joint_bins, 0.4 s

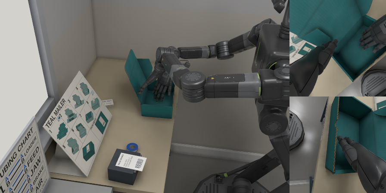R joints 35 37 -37 82 59 -80 -43, 465 -269 844, -12 -31 -94, 40 85 -33, 30, tips 55 104 75, 27 143 97, 4 155 100, -17 145 97, -39 121 88. L joints 80 3 -88 69 68 -79 57, 496 -62 972, -37 7 -93, -91 17 38, 27, tips 55 -104 74, 27 -144 97, 5 -149 106, -18 -144 97, -40 -123 85. Torso joints 384. Base. Camera 346 1264 1901, 14 -80 -59, -98 -17 1

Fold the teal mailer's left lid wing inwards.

128 128 128 128 128 128 128 42 128 128 128 128 128 128 128 128 128 128 128 128 128 128 128 128 133 127 142 125 126 135 82 128 128 128 128 128 128 127 125 125 128 128 128 128 128 128 128 128 128 128
